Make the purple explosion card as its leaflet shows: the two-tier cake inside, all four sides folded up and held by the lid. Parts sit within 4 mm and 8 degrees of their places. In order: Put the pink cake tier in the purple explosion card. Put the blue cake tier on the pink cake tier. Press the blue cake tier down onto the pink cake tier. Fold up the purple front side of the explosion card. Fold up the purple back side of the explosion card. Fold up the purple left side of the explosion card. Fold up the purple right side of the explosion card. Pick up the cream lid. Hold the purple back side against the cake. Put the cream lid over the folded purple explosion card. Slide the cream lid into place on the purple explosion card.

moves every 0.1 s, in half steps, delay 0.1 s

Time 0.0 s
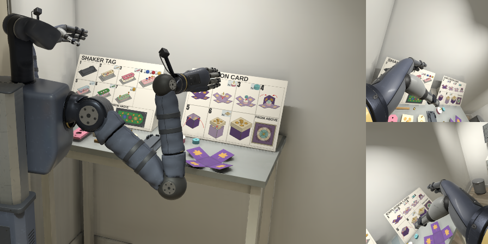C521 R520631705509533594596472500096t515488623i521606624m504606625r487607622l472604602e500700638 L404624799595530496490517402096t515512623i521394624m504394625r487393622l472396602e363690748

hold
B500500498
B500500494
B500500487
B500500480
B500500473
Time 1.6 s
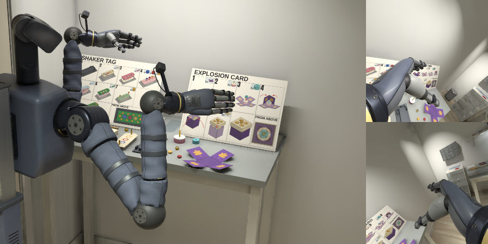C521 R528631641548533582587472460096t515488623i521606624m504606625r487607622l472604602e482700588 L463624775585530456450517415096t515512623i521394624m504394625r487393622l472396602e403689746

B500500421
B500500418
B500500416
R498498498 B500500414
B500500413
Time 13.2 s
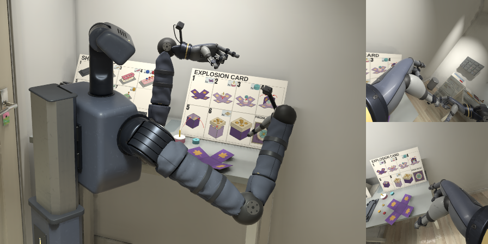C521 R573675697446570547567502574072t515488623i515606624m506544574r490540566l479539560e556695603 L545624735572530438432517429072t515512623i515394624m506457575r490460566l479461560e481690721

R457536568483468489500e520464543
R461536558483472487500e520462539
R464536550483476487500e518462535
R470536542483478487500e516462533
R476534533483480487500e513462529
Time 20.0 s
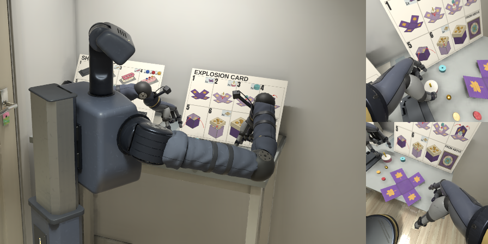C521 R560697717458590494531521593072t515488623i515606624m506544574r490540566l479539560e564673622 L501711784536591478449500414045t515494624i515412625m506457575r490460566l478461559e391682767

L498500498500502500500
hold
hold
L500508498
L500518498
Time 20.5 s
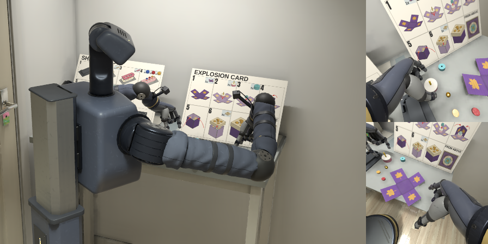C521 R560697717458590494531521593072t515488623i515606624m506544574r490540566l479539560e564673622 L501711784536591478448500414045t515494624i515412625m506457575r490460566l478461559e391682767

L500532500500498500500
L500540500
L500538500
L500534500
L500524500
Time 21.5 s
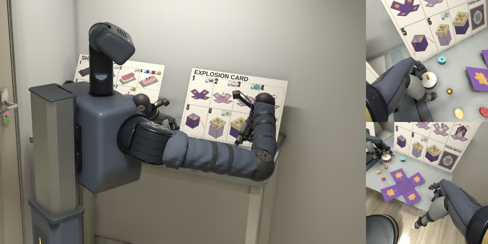C521 R560697717458590494531521593072t515488623i515606624m506544574r490540566l479539560e564673622 L501723784536591478449500414045t515494624i515412625m506457575r490460566l478461559e390686765

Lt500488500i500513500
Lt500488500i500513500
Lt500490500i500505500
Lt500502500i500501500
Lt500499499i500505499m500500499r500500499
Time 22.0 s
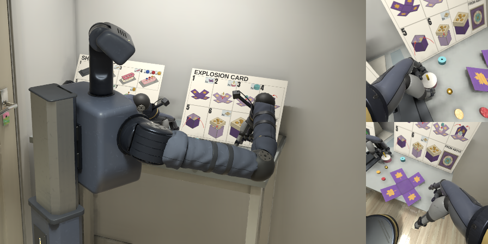C521 R560697717458590494531521593072t515488623i515606624m506544574r490540566l479539560e564673622 L501723784536591478449500414029t515484625i515423625m506457575r490460566l478461559e390686765

Lt500494499i501510499m500500497r500500497l501500498
Lt500490499i501511499
Lt501490499i501509499m500500497r500500497l501499497
Lt501487498i501512498m500500497r500500497
Lm500500497r500500497l501500498
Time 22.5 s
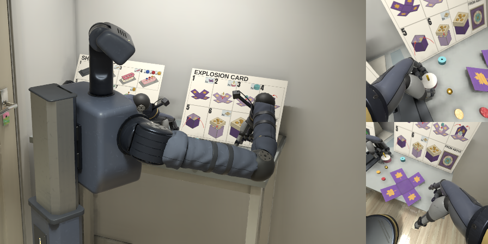C521 R560697717458590494531521593072t515488623i515606624m506544574r490540566l479539560e564673622 L501723784536591478449500414027t515484624i515426625m506456570r490460562l479460556e390686765

Lm500500497r500500497l500500498
hold
L500494500m500500497r500499497l500500498
L500482500
L502466496m500500497r500499498l500499498
L506450492500498500500
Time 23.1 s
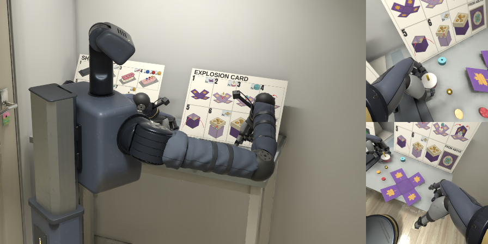C521 R560697717458590494531521593072t515488623i515606624m506544574r490540566l479539560e564673622 L501721784536591478449500414027t515483624i515426625m506456565r490459558l479460553e390685765

L519450475500492500500m500499498r500499498e524496509
L540464452500484500500e552514507
L557484431500478500500m500499499r500499499l500499499e580534500
L566496419500474500500e602546491
L570500410500472500500e617546482
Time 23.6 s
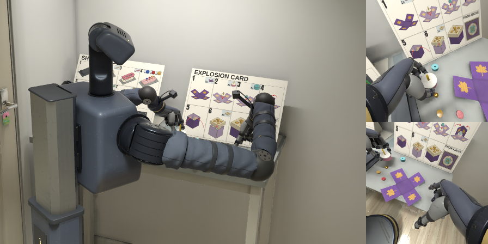C521 R560697717458590494531521593072t515488623i515606624m506544574r490540566l479539560e564673622 L510712772539590483460500408028t515483624i515426625m506455563r490458556l478459551e406690766

L571500408500470500500e627542474
L570504412500472500500e624534466
L564510421500478502500
L557520431500486502500
L545530444500492500500
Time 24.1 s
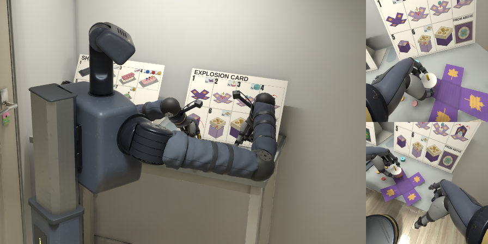C521 R560697717458590494531521593072t515488623i515606624m506544574r490540566l479539560e564673622 L528713750542591493483500401028t515483624i515426625m506455563r490458556l478458551e436699757

R498500500 L532532458
L521526473
L511516483
hold
L502500498
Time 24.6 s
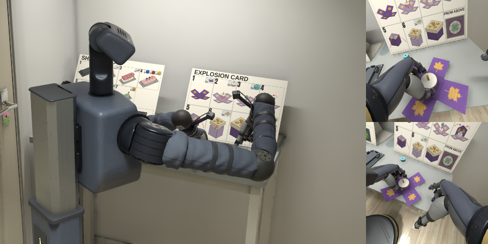C521 R560697717458590494531521593072t515488623i515606624m506544574r490540566l479539560e564673622 L535720742542591494485500401028t515483624i515426625m506455563r490458556l478458551e441702752

hold
hold
L500502500502500500500
L500504500
L500506500504500500500
L502508500506500498500
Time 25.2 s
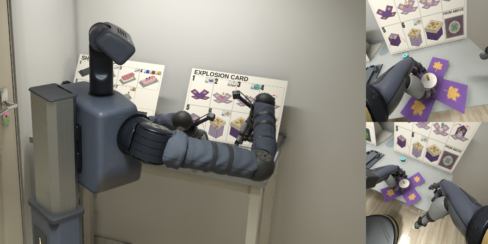C521 R560697717458590494531521593072t515488623i515606624m506544574r490540566l479539560e564673622 L535720742542591494485501401028t515483624i515426625m506455563r490458556l478458551e442703751

L502510500
L500510500502500500500
L500508500
L500506500t501491499i501509498
Lt500497500i500503500
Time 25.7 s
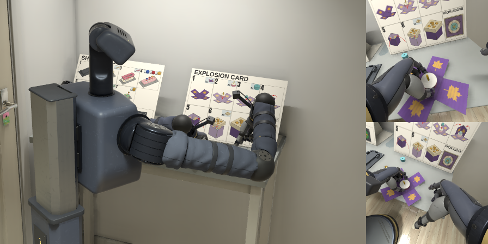C521 R560697717458590494531521593072t515488623i515606624m506544574r490540566l479539560e564673622 L536723742542590497485504401028t515483624i515426625m506455563r490458556l478458551e441704751

Lt500501500i500499500
Lt500502500i500498500
Lt500503500i500497500
Lt500504500i500496500
Lt500506500i500492500m500501505r500500503l500501504
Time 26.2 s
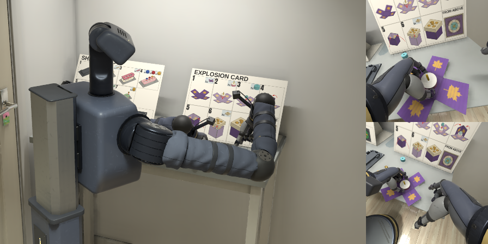C521 R560697717458590494531521593072t515488623i515606624m506544574r490540566l479539560e564673622 L536723742542590497485504401034t515487624i514422625m506455563r490458556l478458551e441704751

Lt500504500m500501506r500501504l500501503
Lm500500506r500502507l501502506
Lm500500506l501501503
Lm500500505r500501504l500500503
Li501500500l500500502
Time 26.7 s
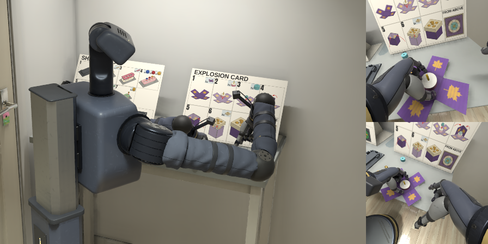C521 R560697717458590494531521593072t515488623i515606624m506544574r490540566l479539560e564673622 L536723742542590497485504401040t515491624i514415625m506456572r490460564l478460557e441704751

Lm500500502r500500502
hold
Ll501500501
hold
L500490500e504492506
L500478500e506486508
L498458502e512482509
L496444506500498500500t500495500i500504500e514478509
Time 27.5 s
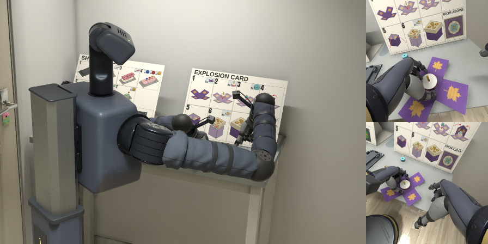C521 R560697717458590494531521593072t515488623i515606624m506544574r490540566l479539560e564673622 L536720742542591497485504401040t515491624i515415625m506456574r490460566l479461559e442701752

L493446526500494498500i500505500
L487462551498492498500i500505500
L478484579498488500500t500496500i500505500
L473498597498484498500
L469506606498482498500t500500501i500501500e453488526
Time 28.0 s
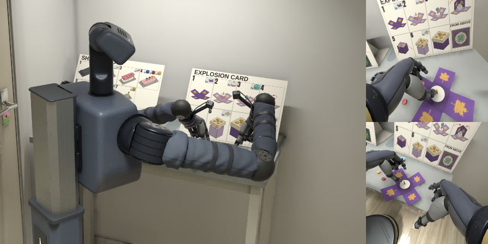C521 R560697717458590494531521593072t515488623i515606624m506544574r490540566l479539560e564673622 L532710755543590499493503400031t515485624i515422625m506456574r490460566l479461559e438697757

L469508606498482498500t500495500i500506500m500500499r500500499l500500499e455486526
L471506604498482498500t500498500i500501500m500501500r499500500l500501500e461488520
L473506595498482498500t500496499i500503499e467490516
L480504573498486498500t500501500i500498500m500500501r500500501l500500501
L486502549500492498500
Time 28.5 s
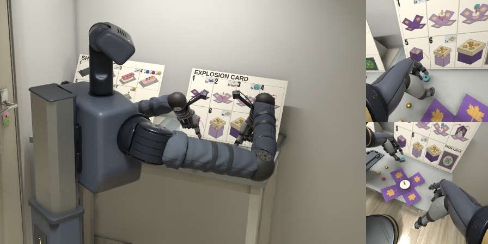C521 R560697717458590494531521593072t515488623i515606624m506544574r490540566l479539560e564673622 L525712782545589504509500400024t515481624i516426625m506457574r490460566l479461559e428694762

L493502522
L496502506500498500500
hold
hold
L502508498
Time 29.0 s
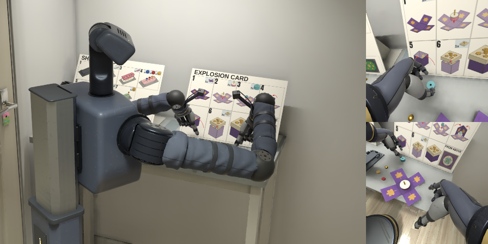C521 R560697717458590494531521593072t515488623i515606624m506544574r490540566l479539560e564673622 L523712787545589505512500401027t515483624i515424626m506457575r490460566l479461560e427694763

L502518498
L502532500
L502538500
L500538500
L500534498
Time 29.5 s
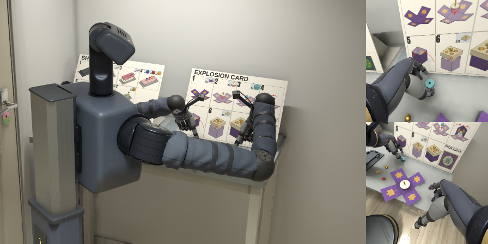C521 R560697717458590494531521593072t515488623i515606624m506544574r490540566l479539560e564673622 L524719787545589505512500401027t515483624i515424626m506457575r490460566l479461560e427697761

L500526500
L500516500
L498508500
hold
hold
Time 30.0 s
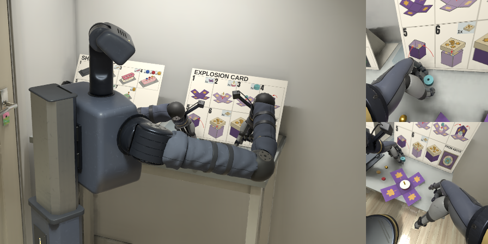C521 R560697717458590494531521593072t515488623i515606624m506544574r490540566l479539560e564673622 L524724786545589505512500401027t515483624i515424626m506457575r490460566l479461560e426699760

Lt500495500i500504500
Lt500487500i500512500
Li500512500
Li500506500
Lt500497499i500505499m500500499r500500499l500500499
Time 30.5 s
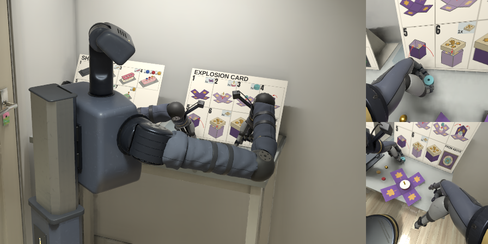C521 R560697717458590494531521593072t515488623i515606624m506544574r490540566l479539560e564673622 L524724786545589505512500401014t515473625i515433626m506457575r490460566l479461560e426699760

Lt500492497i501509497m500500497r500500497l500500497
Lt501489497i502512496l501500497
Li501510497m500500497r500500497
Lt501493498i500506498m500500497r500500497l501499498
Lt501496499i500503499m500500497r500500497l500500498
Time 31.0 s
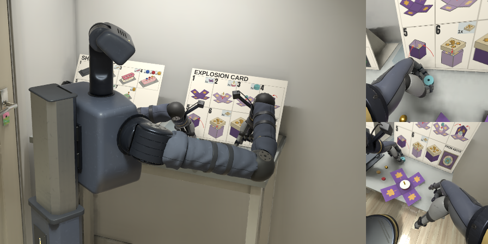C521 R560697717458590494531521593072t515488623i515606624m506544574r490540566l479539560e564673622 L524724787545589505512500401013t515473624i515435625m506456571r490460562l479460556e426699760

Lm500500497r500500497l500500498
L500498500m500500497r500499498l500499498
L500490500
L500478498
L502460496500502500500e504482510
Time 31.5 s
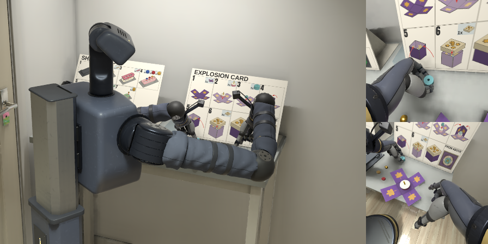C521 R560697717458590494531521593072t515488623i515606624m506544574r490540566l479539560e564673622 L524722786545589505512500401013t515473624i515434625m507456567r490459559l479459553e426698760

L503450490500504500500e509478512
L508450470502508500500e512484507
L513462445500512500500e516492501
L520472425500518500500
L524480413500522500500
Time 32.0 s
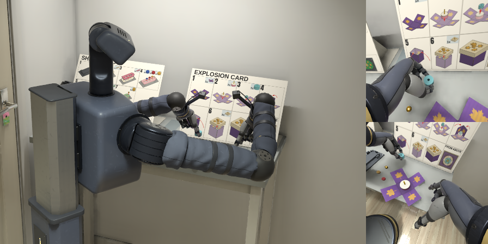C521 R560697717458590494531521593072t515488623i515606624m506544574r490540566l479539560e564673622 L527711776546589502503500400013t515473624i515434625m507456567r490459559l479459553e430695761

L527486407500522500500
L525488407500520502500
L524492413500516500500e535504486
L522496423500512500500
L519502433
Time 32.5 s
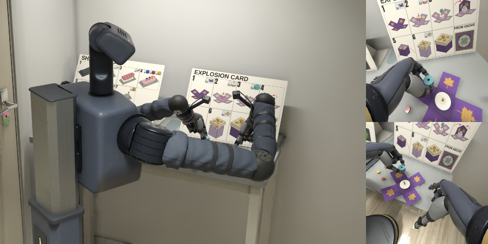C521 R560698717458590494531521593072t515488623i515606624m506544574r490540566l479539560e564673622 L533708752545589495487501401013t515473624i515434625m507456567r490459559l479459553e438697757

L515506441498502500500
L510506457
L507504472
hold
L502500496
